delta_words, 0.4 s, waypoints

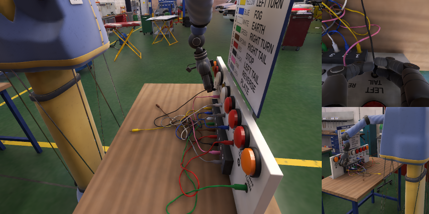R 234 410 814, 30 95 -5, 17 0 99, 1, tips 0 -14 160, 15 6 159, -15 13 161. Base. Camera 538, -3 53 85, 100 6 0

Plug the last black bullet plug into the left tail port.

R right 6 down 1 near 1 close 1t500521485i500487492m500480488 B500500500
